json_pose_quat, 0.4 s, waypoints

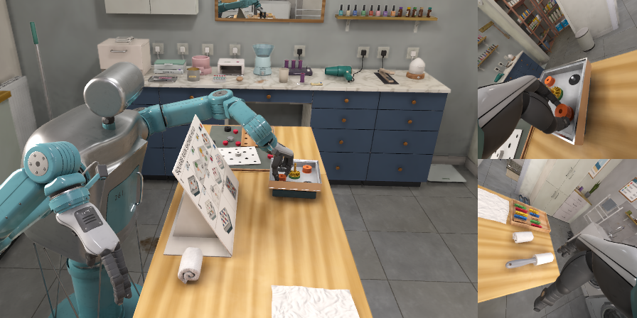R 465 -553 1072, 0 0 -100, 87 -50 0, 96, tips 15 -12 123, 21 106 124, 4 106 125. L 655 221 902, 0 0 -100, -59 -81 0, 15, tips 15 -25 124, 15 -66 125, 7 -44 63. Base. Camera 836 -1047 1588, -23 87 -44, 97 26 1
{"right": {"position": [0.465, -0.553, 1.072], "rotation": [0.000, -0.866, -0.499, 0.002], "gripper": 0.096, "thumb": [0.015, -0.012, 0.123], "index": [0.021, 0.106, 0.124], "middle": [0.004, 0.106, 0.125]}, "left": {"position": [0.655, 0.221, 0.902], "rotation": [0.000, -0.952, 0.308, -0.001], "gripper": 0.015, "thumb": [0.015, -0.025, 0.124], "index": [0.015, -0.066, 0.125], "middle": [0.007, -0.044, 0.063]}, "base": [0.000, 0.000, 0.000]}

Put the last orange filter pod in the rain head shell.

{"left": {"position": [0.655, 0.221, 0.896], "gripper": 0.000, "thumb": [0.016, -0.039, 0.120], "index": [0.017, -0.052, 0.121], "middle": [0.007, -0.045, 0.063]}}
